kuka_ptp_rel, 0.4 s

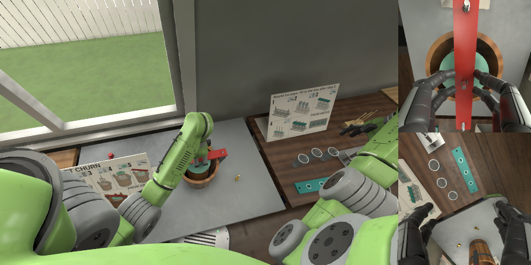R joints 40 6 86 23 113 156 -101, 446 -505 356, 0 0 -100, -100 10 0, 118, tips 18 -67 147, 18 67 147, -18 67 147, -18 -66 147. L joints -25 -35 75 72 120 147 -13, 387 56 220, 0 1 -100, 93 38 0, 29, tips 19 22 146, 18 -23 146, -18 -23 145, -18 22 146. Torso joints 847. Base. Head 9 57. Camera 102 9 880, 53 8 -84, 15 -99 0

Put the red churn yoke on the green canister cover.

R: GRIP(118.0)
L: PTP_REL {A1 -0.57, A2 -2.14, A3 7.47, A4 -3.17, A5 -4.38, A6 5.25, A7 -3.83}
L: GRIP(32.6)
L: SET_thumb({thumb_x 0.0, thumb_y 23.9, thumb_z 10.2})
L: SET_index({index_x 0.0, index_y -36.3, index_z 16.6})
L: SET_middle({middle_x 0.0, middle_y -35.4, middle_z 16.6})
L: SET_ring({ring_x 0.0, ring_y 34.5, ring_z 16.1})
